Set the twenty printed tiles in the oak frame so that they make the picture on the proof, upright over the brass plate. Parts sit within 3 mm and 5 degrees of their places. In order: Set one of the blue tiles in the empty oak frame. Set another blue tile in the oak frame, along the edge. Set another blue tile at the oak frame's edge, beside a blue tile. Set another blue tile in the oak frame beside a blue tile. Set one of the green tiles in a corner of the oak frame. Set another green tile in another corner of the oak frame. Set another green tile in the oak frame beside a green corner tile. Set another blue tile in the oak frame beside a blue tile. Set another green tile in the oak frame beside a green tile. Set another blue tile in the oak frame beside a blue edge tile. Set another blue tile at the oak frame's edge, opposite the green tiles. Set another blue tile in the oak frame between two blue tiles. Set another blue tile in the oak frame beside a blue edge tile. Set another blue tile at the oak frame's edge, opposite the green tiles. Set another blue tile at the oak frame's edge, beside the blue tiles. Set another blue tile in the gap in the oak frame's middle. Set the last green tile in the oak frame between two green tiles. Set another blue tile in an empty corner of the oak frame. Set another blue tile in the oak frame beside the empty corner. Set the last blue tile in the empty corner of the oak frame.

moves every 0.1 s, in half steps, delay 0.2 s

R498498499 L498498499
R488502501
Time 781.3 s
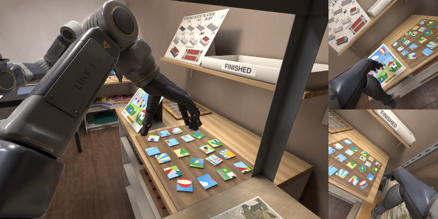C523 R502549340500600500592500538096t515488623i521606624m504606625r487607622l472604602e460541266 L435547447500600500408500462096t515512623i521394624m504394625r487393622l472396602e352537470

R471508504
R452520508
R435532511
R420544515e494524493
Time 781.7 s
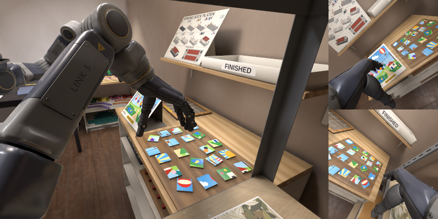C523 R498551341500600500592500538096t515488623i521606624m504606625r487607622l472604602e460541266 L435546447500600500408500462096t515512623i521394624m504394625r487393622l472396602e352537470

R409552519e493502486
R405560519e496506494
R405564519e501516503
R407566520e505498509
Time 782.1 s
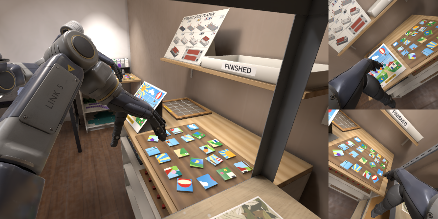C523 R480561345500600500592500538096t515488623i521606624m504606625r487607622l472604602e459545264 L435546447500600500408500462096t515512623i521394624m504394625r487393622l472396602e352537470

R409568519e509498518
R410572517e513518533
R412574518e518512546
R422568514e519498549
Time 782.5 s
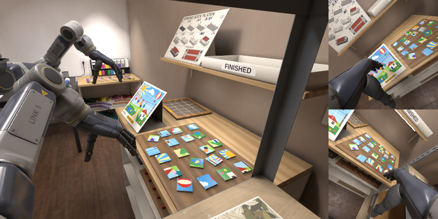C523 R459577349500600500592500538096t515488623i521606624m504606625r487607622l472604602e460546266 L435546447500600500408500462096t515512623i521394624m504394625r487393622l472396602e352537470

R437558512e515506552
R454544509
R471528506
R484516501
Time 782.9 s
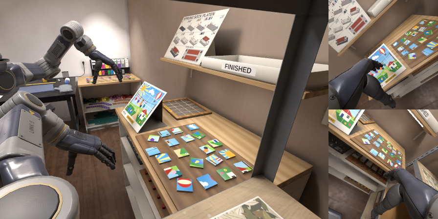C523 R443591352500600500592500538096t515488623i521606624m504606625r487607622l472604602e463548277 L435547447500600500408500462096t515512623i521394624m504394625r487393622l472396602e352537470

R492506498
hold
hold
hold
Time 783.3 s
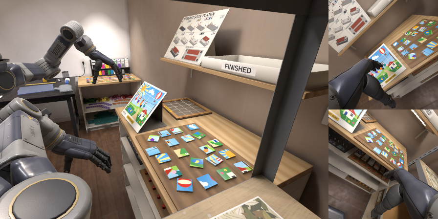C523 R440594353500600500592500538096t515488623i521606624m504606625r487607622l472604602e464551281 L435546447500600500408500462096t515512623i521394624m504394625r487393622l472396602e352537470

hold
hold
R499498497
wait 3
Lm500502500
Li498500500m500519499r500511501l500502501
Li496500500m500544485r500542494l502524507
Li495500500m501555462r502563467l506554496
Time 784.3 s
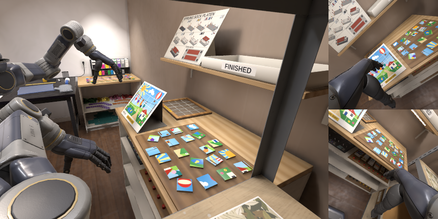C523 R441594353500600500592500538096t515488623i521606624m504606625r487607622l472604602e464551281 L435546447500600500408500462096t515512623i521394624m504395625r488393622l472396602e352537470

Lm502541456r503551448l507561468
Li498500500m502518469l504537454
Lm501504487l502511463
Lm500501494l500500484
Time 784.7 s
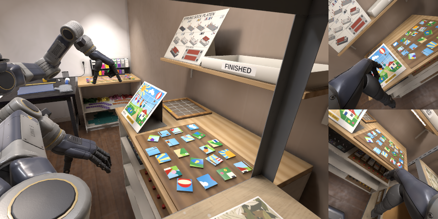C523 R441594353500600500592500538096t515488623i521606624m504606625r487607622l472604602e464551281 L435546447500600500408500462072t515512623i516396624m505455585r490460581l478459587e352537470

Lm500500495r500499495l501500495
R499494497 L499494497l500500498
R499482497e501480498 L499482497e500484500
R498468499e500466500 L497466496e502468501
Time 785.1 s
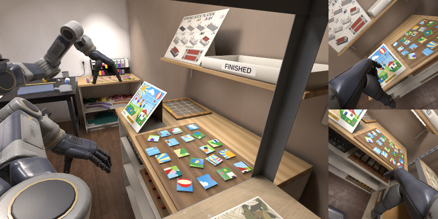C523 R441594353500600500592500538096t515488623i521606624m504606625r487607622l472604602e464551281 L435546447500600500408500462072t515512623i515395624m506456575r490460568l479461560e352537470

R498454499e499458502 L496454498e502458501
R497452496e500456500 L497452496e503456499
R499456497e500458500 L499454497e504458500
R500462500e500464500 L499462497e503464499
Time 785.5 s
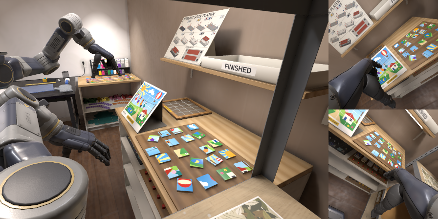C523 R441586353500600500592500538096t515488623i521606624m504606625r487607622l472604602e464544281 L435538447500600500408500462072t515512623i515394624m506456574r490460566l479461560e353531470

R498464499e500464500 L498464499e500464500
R499464497e498464499 L498464499e500464500
R499464497e499464497 L499464497e502464501
R498466499e498466499 L497464496e502466501
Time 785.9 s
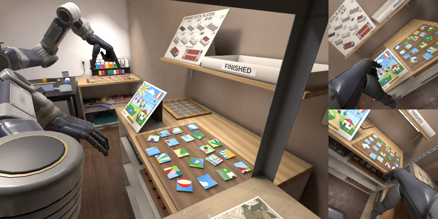C523 R441577353500600500592500538096t515488623i521606624m504606625r487607622l472604602e464535282 L435530447500600500408500462072t515512623i515394624m506456574r490460566l479461560e353522470

R498474499e497466496 L499474497e498472499
L499490497
hold
L498498499
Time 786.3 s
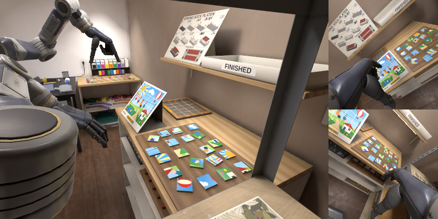C523 R441571353500600500592500538096t515488623i521606624m504606625r487607622l472604602e464528281 L435523447500600500408500462072t515512623i515394624m506456574r490460566l479461560e353514470

hold
hold
R497498496 B501501499
B504504493
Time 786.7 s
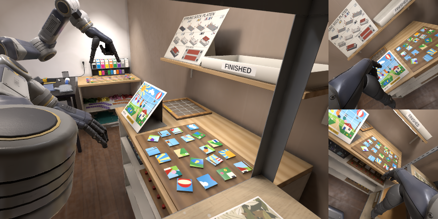C523 R441571353500600500592500538096t515488623i521606624m504606625r487607622l472604602e464527281 L435524447500600500408500462072t515512623i515394624m506456574r490460566l479461560e352514470

B510510481
B517517468
B523523457
B529528447
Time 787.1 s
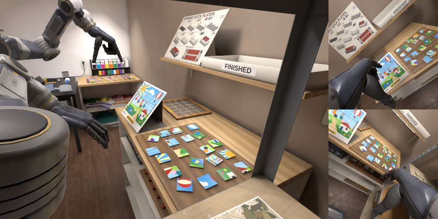C523 R442571352500600500594500535096t515488623i521606624m504606625r487607622l472604602e463527281 L440523447500600500406500465072t515512623i515394624m506456574r490460566l479461560e357514472

B534532438
B537535432
B539537428
B541538426
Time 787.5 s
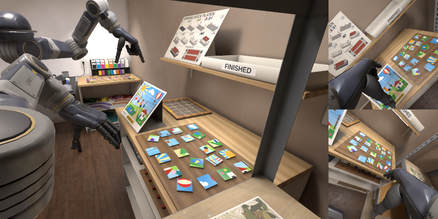C523 R452571355500600500598500518096t515488623i521606624m504606625r487607622l472604602e460527279 L466524448500600500402500482072t515512623i515394624m506456574r490460566l479461560e386514486

B541538426
B540537428
B537534432
B533531439
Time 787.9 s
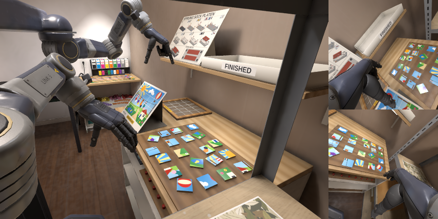C523 R464571354500600500600500495096t515488623i521606624m504606625r487607622l472604602e455527279 L500524442500600500400500505072t515512623i515394624m506456574r490460566l479461560e429514497

B528527448
B523522458
B516516469
B510510481
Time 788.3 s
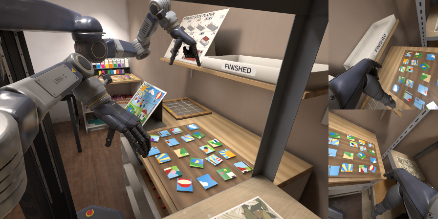C523 R474571351500600500597500477096t515488623i521606624m504606625r487607622l472604602e451527279 L524524431500600500403500523072t515512623i515394624m506456574r490460566l479461560e467514498

B504504492
hold
hold
hold
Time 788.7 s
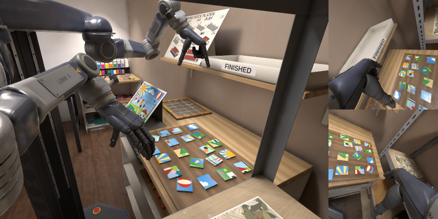C523 R476571350500600500596500473096t515488623i521606624m504606625r487607622l472604602e450527279 L531524427500600500404500528072t515512623i515394624m506456574r490460566l479461560e480514496

hold
hold
hold
hold
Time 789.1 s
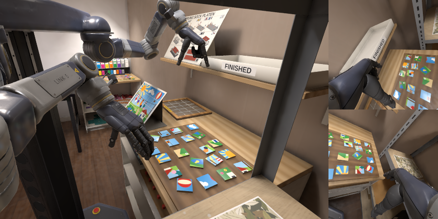C523 R476571350500600500596500473096t515488623i521606624m504606625r487607622l472604602e450527279 L530523427500600500404500527072t515512623i515394624m506456574r490460566l479461560e480514496

hold
hold
E503501
E521506
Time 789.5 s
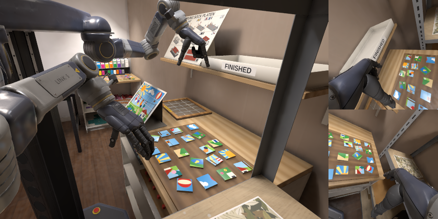C523 R476571350500600500596500473096t515488623i521606624m504606625r487607622l472604602e450527279 L530523427500600500404500528072t515512623i515394624m506456574r490460566l479461560e480514496

E551515
E582524
E601530
E601530
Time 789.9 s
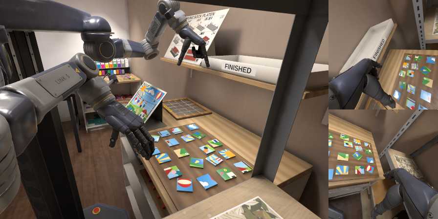C523 R476571350500600500596500473096t515488623i521606624m504606625r487607622l472604602e450527279 L530524427500600500404500528072t515512623i515394624m506456574r490460566l479461560e480514496

E581524
E549514
hold
hold
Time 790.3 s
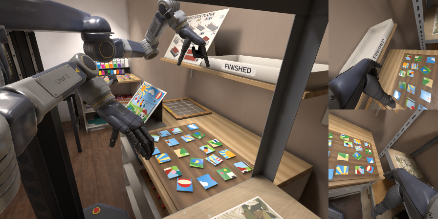C523 R476571350500600500596500473096t515488623i521606624m504606625r487607622l472604602e450527279 L530523427500600500404500528072t515512623i515394624m506456574r490460566l479461560e480514496

hold
hold
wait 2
L490510488t500495501i500505501
L480526473t500488501i500511501
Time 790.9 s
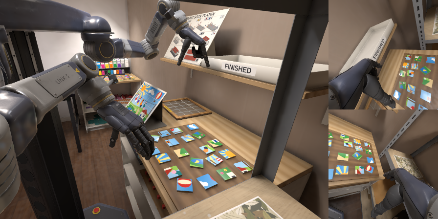C523 R476571350500600500596500473096t515488623i521606624m504606625r487607622l472604602e450527279 L530523427500600500404500528072t515512623i515394624m506456574r490460566l479461560e480514496

L470546461500498500500t500488501i500512501
L462564454t500489499i500514494
L453582453500498500500t500490493i500513488e505536491
L446596457500498500500t500490489i500506492e501542492
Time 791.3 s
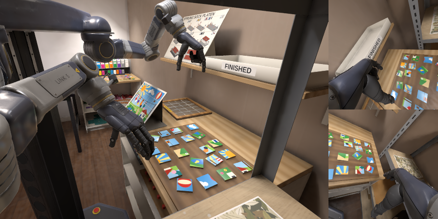C523 R476571350500600500596500473096t515488623i521606624m504606625r487607622l472604602e450527279 L527529422500600500404500527056t515502624i516405625m506456574r490460566l479461560e481517495

L442604466500498500500t500496494i500503493e493554495
L442608479500496500500t500497493e482560498
L441610491500496500500t500498499i500503499r500500499e466562505
L442610500500496500500t500494498i500505499m500500498r500500497l500500498e453562511
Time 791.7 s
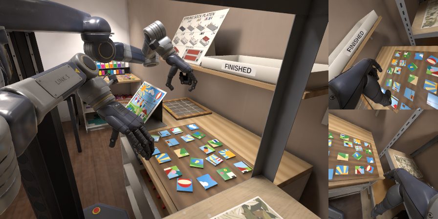C523 R476571350500600500596500473096t515488623i521606624m504606625r487607622l472604602e450527279 L516550413500600500403500525038t515490616i516417615m506456574r490460566l479461560e481526493

L443608511500496500500t499499498i499499500m500500501r500501500l501500500e437556520
L443608522501496498500m500500501r500500501e422544527
L444608531501494498500i500497500l500500501e414528532
L446604536
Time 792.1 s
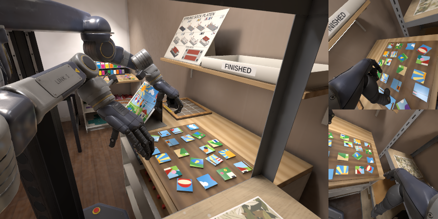C523 R476571350500600500596500473096t515488623i521606624m504606625r487607622l472604602e450527279 L504575413500600500402500522032t515486613i515421613m506456573r490460565l479461559e471540496

L453590534502496501500
L463572531
L475550523499498502500
L484534513
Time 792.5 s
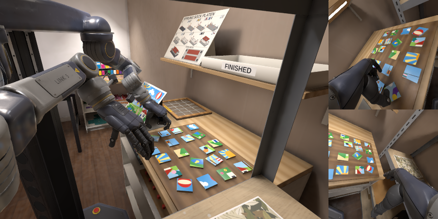C523 R476571350500600500596500473096t515488623i521606624m504606625r487607622l472604602e450527279 L493597420500600500402500518035t515488611i515418613m506456574r490460566l479461560e452544503

L492518505
L497508503
L497504501
hold
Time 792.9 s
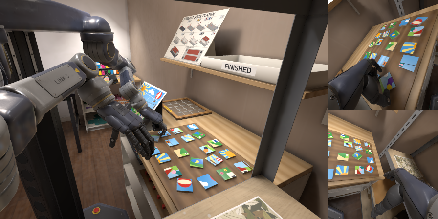C523 R476571350500600500596500473096t515488623i521606624m504606625r487607622l472604602e450527279 L489606423500600499401500517035t515488611i515418613m506456574r490460566l478461560e446543505

L498500499
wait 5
L496498500
hold
hold
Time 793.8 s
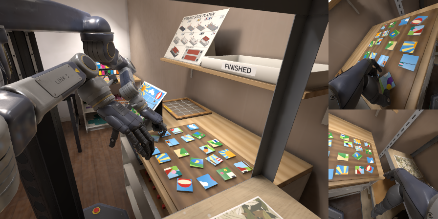C523 R476571350500600500596500473096t515488623i521606624m504606625r487607622l472604602e450527279 L489607423500600500402500517035t515488611i515418613m506456574r490460566l478461560e446543505

hold
L497508501e510498497
L496518500501498498500e516498497
L496522501e518498496
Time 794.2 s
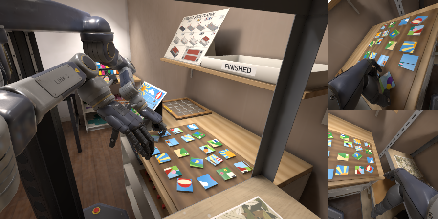C523 R476571350500600500596500473096t515488623i521606624m504606625r487607622l472604602e450527279 L489607423500600500401500517035t515488611i515418613m506456574r490460566l478461560e446543505

L497520501500500500500e516496497
L498514499e510500497
L498508499
hold
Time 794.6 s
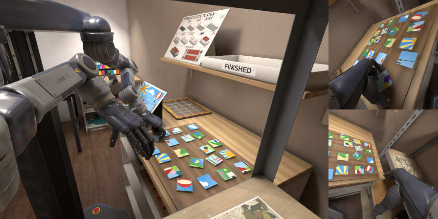C523 R476571350500600500596500473096t515488623i521606624m504606625r487607622l472604602e450527279 L489611424500600500401500517035t515488611i515418613m506456574r490460566l478461560e449542504

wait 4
Lt502495495i501505495
hold
Lt501496496
Lt500497499i500503499
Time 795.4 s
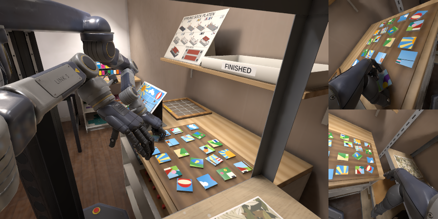C523 R476571350500600500596500473096t515488623i521606624m504606625r487607622l472604602e450527279 L488612424500600500401500517034t515486610i516420612m506456574r490460566l478461560e449542504

Li499500500m500500499r500500499
Lt500496499i500503500m500500497r500500497l501500498
hold
L497494501t501495499i501504499m500500497r500500497l501500497
L497486501i501505498m500500497r500500497
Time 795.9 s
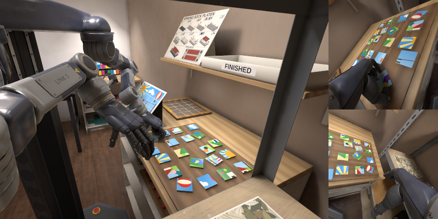C523 R476571350500600500596500473096t515488623i521606624m504606625r487607622l472604602e450527279 L488612424500600500401500517028t516483607i516423608m506456573r490460565l479461559e449542504

L498476499t500495499m500500497l500500497
L503472499m500500497r500500497
L520476499500496500500
L540486500500492500500m500500497r500499497l500499498
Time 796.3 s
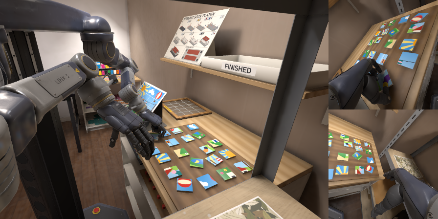C523 R476571350500600500596500473096t515488623i521606624m504606625r487607622l472604602e450527279 L488608424500600500401500517028t517482607i516423608m506456569r490460561l479461555e449541505

L567490503500490500500
L589488507500486500500e544502484
L606488513500480500500m500499498r499499499l500499499e552500481
L615488519501476498500
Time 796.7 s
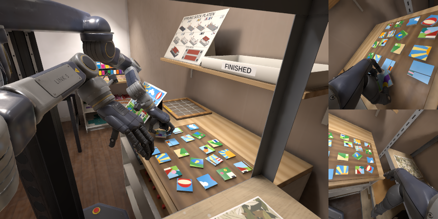C523 R476571350500600500596500473096t515488623i521606624m504606625r487607622l472604602e450527279 L500605424500600500401500510028t516482607i516423608m506456566r491459558l479460553e453541504

L617490528501472498500
L613494539501470498500e542502477
L606498554501464498500e537498480
L599500568501458498500e530500481
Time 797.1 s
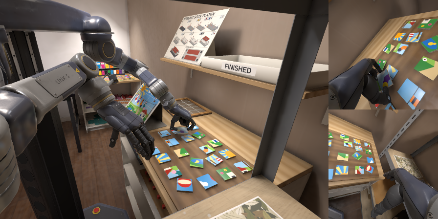C523 R476571350500600500596500473096t515488623i521606624m504606625r487607622l472604602e450527279 L526603430499600500400499491029t516482607i516423608m506455564r490458558l478459552e464542499

L584502584501454498500e520502486
L568504599501450498500e509504493
L547506611501446498500e501504498
L525508618501446498500e493506502
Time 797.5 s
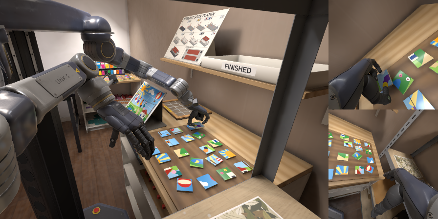C523 R476571350500600500596500473096t515488623i521606624m504606625r487607622l472604602e450527279 L547604446499600500409499459029t516482607i516423608m506455564r490458558l478459552e471542495

L506508622501446498500e485506507
L493508623501444498500e482506508
L481506621503446499500e480506508
L472506617502446501500e479504510
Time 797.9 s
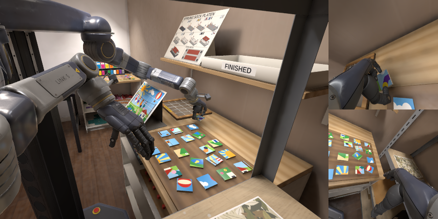C523 R476571350500600500596500473096t515488623i521606624m504606625r487607622l472604602e450527279 L552606473500600499434499425029t516482607i516423608m506455564r490458558l478459552e469543496

L464504617500446500500e479502510
L458500615500446500500e479500510
L452498614502446501500e481498510
L448496613502446501500e486498510
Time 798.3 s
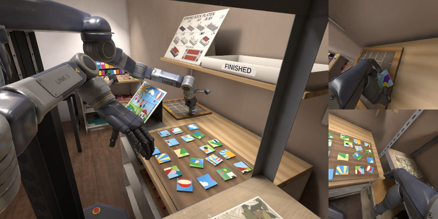C523 R476571350500600500596500473096t515488623i521606624m504606625r487607622l472604602e450527279 L546608499500600499470499405029t516482607i516423608m506455564r490458558l478459552e464544498

L445494610502446501500e489496507
L445492603502448501500e493492506
L451492586500454500500e499492504
L459492566500464500500e501494503
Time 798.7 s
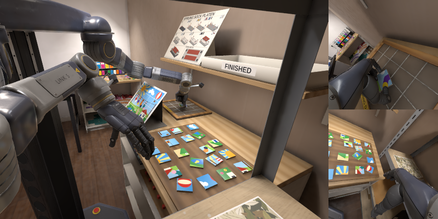C523 R476571350500600500596500473096t515488623i521606624m504606625r487607622l472604602e450527279 L535607524500600500512500401029t516482607i516423608m506455564r490458558l478459552e460543500

L471494545503476499500e504494501
L481498527503484499500
L491502512
L497504501
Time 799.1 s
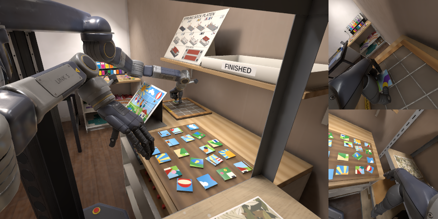C523 R476571350500600500596500473096t515488623i521606624m504606625r487607622l472604602e450527279 L527607538500600500536500407029t516482607i516423608m506455564r490458558l478459552e459542501

hold
L499500497
hold
hold
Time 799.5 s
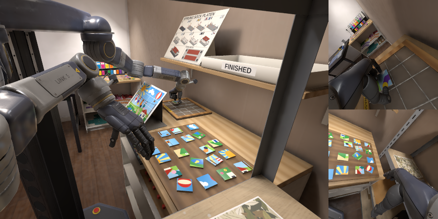C523 R476571350500600500596500473096t515488623i521606624m504606625r487607622l472604602e450527279 L527608539500600500537500407029t516482607i516423608m506455564r490458558l478459552e460542501

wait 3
L496496499
hold
hold
L495500496500498500500
L493502495
L495504496
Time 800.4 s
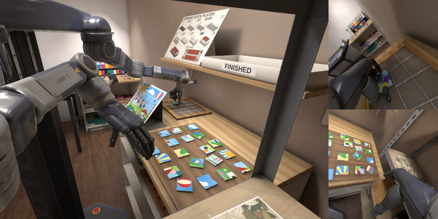C523 R476571350500600500596500473096t515488623i521606624m504606625r487607622l472604602e450527279 L526608539500600500537500407029t516482607i516423608m506455564r490458558l478459552e459542501

L496508499
L498510499
L498510499
L497508497
